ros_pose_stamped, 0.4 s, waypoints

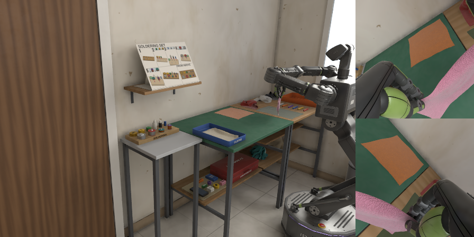R 521 -166 189, 0 0 -100, 95 30 0, 0, tips 15 34 124, 21 47 125, 4 48 125, -12 47 121, -28 49 109. L 429 4 212, 1 1 -100, -96 -26 -2, 0, tips 15 -36 126, 21 -50 125, 4 -49 127, -13 -47 122, -28 -49 109. Base. Camera -625 1938 711, 71 -63 -31, -66 -75 0
right_pose: {position: {x: 0.5208, y: -0.1664, z: 0.1888}, orientation: {x: -0.589, y: -0.808, z: 0.001, w: 0.002}}
right_gripper: {position: 0.0000}
right_thumb: {thumb_x: 0.0150, thumb_y: 0.0337, thumb_z: 0.1238}
right_index: {index_x: 0.0210, index_y: 0.0474, index_z: 0.1247}
right_middle: {middle_x: 0.0040, middle_y: 0.0480, middle_z: 0.1251}
right_ring: {ring_x: -0.0124, ring_y: 0.0471, ring_z: 0.1212}
right_little: {little_x: -0.0280, little_y: 0.0489, little_z: 0.1094}
left_pose: {position: {x: 0.4285, y: 0.0037, z: 0.2115}, orientation: {x: -0.795, y: 0.606, z: -0.004, w: 0.007}}
left_gripper: {position: 0.0000}
left_thumb: {thumb_x: 0.0155, thumb_y: -0.0358, thumb_z: 0.1256}
left_index: {index_x: 0.0213, index_y: -0.0498, index_z: 0.1254}
left_middle: {middle_x: 0.0039, middle_y: -0.0493, middle_z: 0.1267}
left_ring: {ring_x: -0.0128, ring_y: -0.0468, ring_z: 0.1219}
left_little: {little_x: -0.0280, little_y: -0.0492, little_z: 0.1092}
base: {forward: 0.0000, left: 0.0000, turn_left: 0.000}

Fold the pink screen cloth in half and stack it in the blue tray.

right_pose: {position: {x: 0.5209, y: -0.1634, z: 0.1886}, orientation: {x: -0.594, y: -0.805, z: 0.001, w: 0.001}}
right_thumb: {thumb_x: 0.0169, thumb_y: 0.0498, thumb_z: 0.1188}
right_index: {index_x: 0.0198, index_y: 0.0378, index_z: 0.1205}
right_middle: {middle_x: 0.0045, middle_y: 0.0441, middle_z: 0.1226}
right_ring: {ring_x: -0.0124, ring_y: 0.0470, ring_z: 0.1212}
right_little: {little_x: -0.0279, little_y: 0.0489, little_z: 0.1094}
left_pose: {position: {x: 0.4280, y: 0.0046, z: 0.2109}, orientation: {x: -0.793, y: 0.609, z: -0.004, w: 0.006}}
left_thumb: {thumb_x: 0.0171, thumb_y: -0.0594, thumb_z: 0.1167}
left_index: {index_x: 0.0201, index_y: -0.0406, index_z: 0.1217}
left_middle: {middle_x: 0.0046, middle_y: -0.0417, middle_z: 0.1225}
left_ring: {ring_x: -0.0127, ring_y: -0.0467, ring_z: 0.1219}
left_little: {little_x: -0.0271, little_y: -0.0497, little_z: 0.1091}
